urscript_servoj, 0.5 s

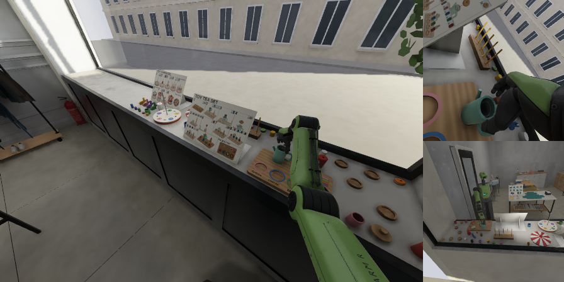R joints 61 -3 51 -73 -22, 763 -134 123, 7 -20 -98, 94 33 0, 67, tips 15 6 124, 24 87 126, 7 88 126, -10 41 66. Torso joints 749. Base. Camera 130 29 599, 73 26 -63, 34 -94 0
servoj([1.0657, -0.0469, 0.8888, -1.2757, -0.3785])
rq_move(77)
set_thumb([0.015, 0.006, 0.124])
set_index([0.024, 0.087, 0.126])
set_middle([0.007, 0.088, 0.126])
set_ring([-0.010, 0.041, 0.066])
set_torso([0.749])
set_base([0.000, 0.000, 0.0000])

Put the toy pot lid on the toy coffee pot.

servoj([0.9853, 0.0241, 1.1778, -1.4860, -0.3239])
set_index([0.023, 0.087, 0.126])
set_ring([-0.010, 0.040, 0.065])
